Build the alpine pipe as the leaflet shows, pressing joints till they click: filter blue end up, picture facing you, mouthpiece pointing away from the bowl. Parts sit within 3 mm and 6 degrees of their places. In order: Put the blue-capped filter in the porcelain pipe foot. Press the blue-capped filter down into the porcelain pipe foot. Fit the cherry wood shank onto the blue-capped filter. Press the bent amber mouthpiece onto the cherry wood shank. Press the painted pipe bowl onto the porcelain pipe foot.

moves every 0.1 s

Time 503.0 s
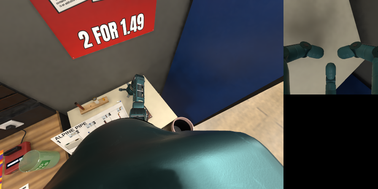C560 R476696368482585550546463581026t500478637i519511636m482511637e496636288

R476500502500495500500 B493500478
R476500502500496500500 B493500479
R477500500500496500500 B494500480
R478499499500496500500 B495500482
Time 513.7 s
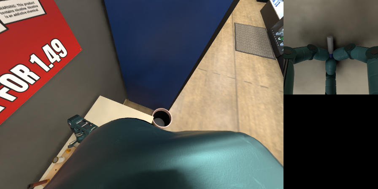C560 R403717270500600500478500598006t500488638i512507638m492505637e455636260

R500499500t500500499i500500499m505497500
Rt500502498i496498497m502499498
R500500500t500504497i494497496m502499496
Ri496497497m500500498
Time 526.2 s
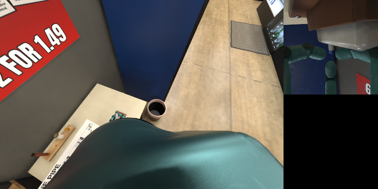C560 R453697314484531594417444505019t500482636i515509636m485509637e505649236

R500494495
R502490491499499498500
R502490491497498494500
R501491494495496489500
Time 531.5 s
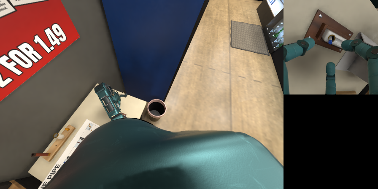C560 R452688318506592460466464413049t500461653i525514653m474515653e477642271

Rt500512500i490494500m511494500 B500500503
R502499500t500512500i495497500m506497500 B501500504
R502499500t500512500i497498500m505497499 B501500505
R502500501500501500500t500502499i496498498m505497498 B501500506
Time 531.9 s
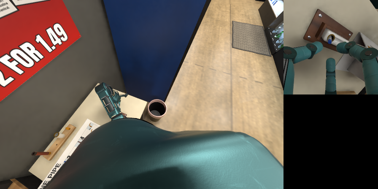C560 R453687318506592460466464413026t500476653i518510653m482510653e478642271

R503501501t500503498i492495496m509495496 B501500508
R505500500500501500500t500504500i499500500m500500501 B502500508
R505500500500501500500t500502500i499500500m501500500 B502500509
R506500501500502500500t500504499i497498499m503498498 B502500510
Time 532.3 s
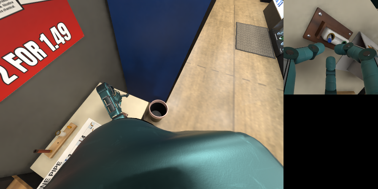C560 R455688318505592460464464414019t500479652i514508651m486508652e479642270

R507500501499502500500t500502500i503502501m498501500 B502500512
R508500501500502500500i499500500m501500500 B502500512
R508500502500502500500t500503499i497498498m503498499 B502500513
R509500502500503500500t500500501i503501501m497502501 B503500514
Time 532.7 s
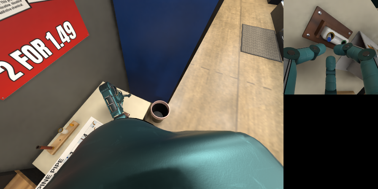C560 R458688319503591460461464415014t500482651i512507650m488507650e480643270

R510500502500503500500 B503500515
R511500501500502500500 B503500516
R512500501500503500500m498501501 B503500517
R512500502500503500500 B503500518
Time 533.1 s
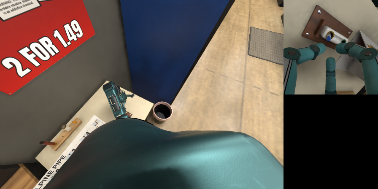C560 R463688319501591460457464417022t500481653i516510652m483510652e483643270

R513500502500503499500 B503500518
R514500501500503499500 B504500519
R514500501500504500500 B504500520
R514500502500504500500 B504500520
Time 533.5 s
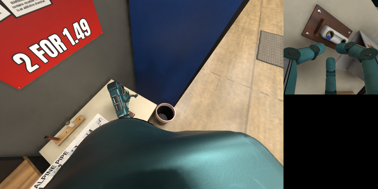C560 R469688320499591460453464419022t500481653i517510652m483510652e485644269

R515500501500504500500 B504500521
R516500501500504500500 B504500522
R516500500500504500500 B504500523
R516500500500504500500 B504500522
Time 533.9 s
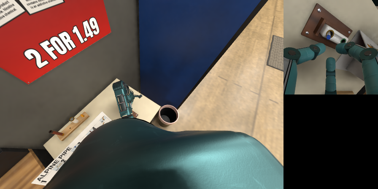C560 R476688320496592460448464422022t500481653i517510652m483510652e488644269

R517500500500504500500 B504500523
R518500500500504499500 B505500524
R518500500500505499500 B505500524
R518500500500505500500 B505500524
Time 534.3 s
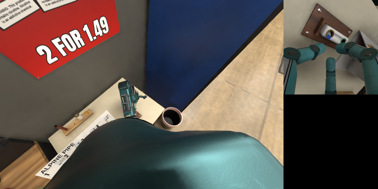C560 R484688320494592460443464426022t500481653i517510652m483510652e491645268

R518500499500505500500 B504500524
R519500498500505500500 B504500525
R519500498500504500500 B505500525
R519500498500504500500 B505500525
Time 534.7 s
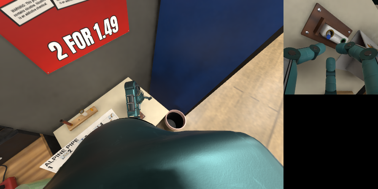C560 R492688320491592461438464430022t500481653i517510652m483510652e494645267

R519500498500505499500 B505500526
R519500498500505499500 B505500525
R519500497500505500500 B505500525
R519500496500505500500 B504500525
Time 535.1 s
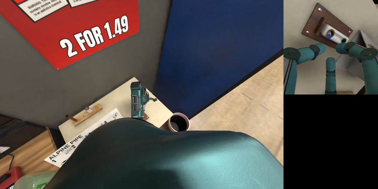C560 R500688319488592462433464435022t500481653i517510652m483510652e497646266

R519500496500505500500 B504500525
R519499496500505500500 B505500525
R519500496500505500500 B505500525
R518500496500505499500 B505500524
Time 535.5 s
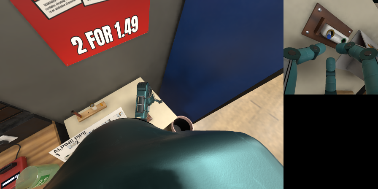C560 R508688317485592463428464441022t500481653i517510652m483510652e499646265

R518500495500504499500 B504500524
R518500494500504500500 B504500524
R517500494500505500500 B504500523
R517500494500505500500 B505500522
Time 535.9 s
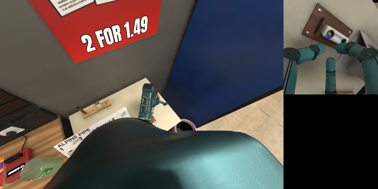C560 R516688315482592464424464446022t500481653i517510652m483510652e501646264

R517500494499505500500 B504500522
R516500495499504500500 B504500522
R515500494500504499500 B504500521
R515500493500504499500 B504500520
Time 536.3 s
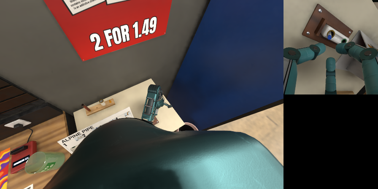C560 R523688312480591465420464452022t500481653i517510652m483510652e503646262

R515500493500504500500 B504500520
R514500494500504500500 B504500519
R514500494500504500500 B503500518
R513500494500504500500 B503500517
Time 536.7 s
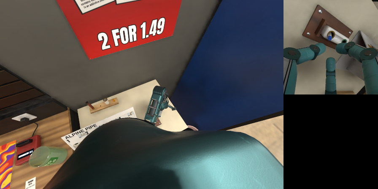C560 R529688309478591466418464457022t500481653i517510652m483510652e505647262

R512500494500504500500 B503500517
R511500494500503499500 B503500516
R511500494500503499500 B503500515
R511499494500503500500 B503500513
